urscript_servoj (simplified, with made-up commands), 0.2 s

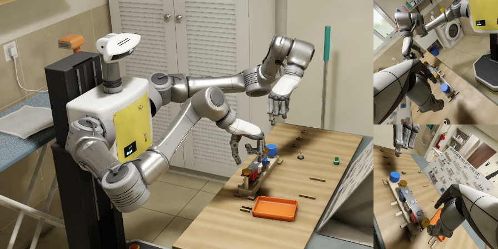R joints 78 55 -46 124 72 -86 53, 607 -93 141, 3 2 -100, 87 48 4, 31, tips 13 16 134, 16 80 136, 7 47 80, -11 44 71. L joints 73 51 -25 95 116 -101 -34, 602 170 165, 0 -3 -100, 21 98 -3, 31, tips 13 -18 134, 16 -83 136, 7 -47 81, -11 -44 72. Torso joints 533. Base. Camera 1183 -1477 954, -45 79 -42, 88 47 -6
right: servoj([1.3555, 0.9682, -0.7997, 2.1576, 1.2543, -1.4923, 0.9290])
right: rq_move(178)
right: set_thumb([0.013, 0.016, 0.134])
right: set_index([0.016, 0.080, 0.136])
right: set_middle([0.007, 0.047, 0.080])
right: set_ring([-0.011, 0.044, 0.071])
left: servoj([1.2802, 0.8915, -0.4392, 1.6504, 2.0295, -1.7657, -0.5904])
left: rq_move(179)
left: set_thumb([0.013, -0.018, 0.134])
left: set_index([0.016, -0.083, 0.136])
left: set_middle([0.007, -0.047, 0.081])
left: set_ring([-0.011, -0.044, 0.072])
set_torso([0.533])
set_base([0.000, 0.000, 0.0000])

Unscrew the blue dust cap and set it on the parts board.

right: servoj([1.3540, 0.9679, -0.7981, 2.1580, 1.2543, -1.4925, 0.9288])
right: rq_move(191)
right: set_thumb([0.013, 0.019, 0.135])
right: set_index([0.016, 0.074, 0.136])
right: set_middle([0.006, 0.047, 0.080])
left: servoj([1.3572, 0.8693, -0.5675, 1.5524, 2.1506, -1.8122, -0.8388])
left: set_middle([0.007, -0.047, 0.080])
left: set_ring([-0.011, -0.043, 0.072])
set_base([0.000, 0.000, 0.0001])
